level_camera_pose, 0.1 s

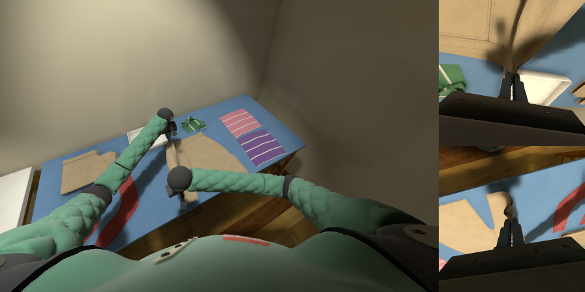R -183 681 259, -22 96 15, -85 -11 -51, 4. L -346 751 663, -21 97 10, -86 -13 -50, 5. Base. Camera 1666, 0 79 61, 100 0 0
R454670315478596515415489449004 L413688416479597510414487450005 B500500500

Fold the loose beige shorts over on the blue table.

R461664319473595519415486449003 L417684418476596511415484449003
